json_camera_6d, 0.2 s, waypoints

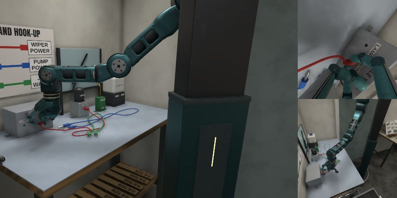R -465 104 904, -58 63 51, -62 -75 22, 25, tips 0 29 104, 14 8 148, -14 8 148. Base. Camera 391, 5 -97 -24
{"arm": {"position": [-0.465, 0.104, 0.904], "rotation": [-0.524, 0.187, -0.831, -0.622, -0.750, 0.223], "gripper": 0.025, "thumb": [0.000, 0.029, 0.104], "index": [0.014, 0.008, 0.148], "middle": [-0.014, 0.008, 0.148]}, "base": [0.000, 0.000, 0.000]}

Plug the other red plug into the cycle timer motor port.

{"arm": {"position": [-0.465, 0.104, 0.904], "rotation": [-0.514, 0.188, -0.837, -0.620, -0.755, 0.212], "gripper": 0.036, "thumb": [0.000, 0.029, 0.104], "index": [0.022, 0.013, 0.146], "middle": [-0.022, 0.013, 0.146]}, "base": [0.000, 0.000, 0.000]}
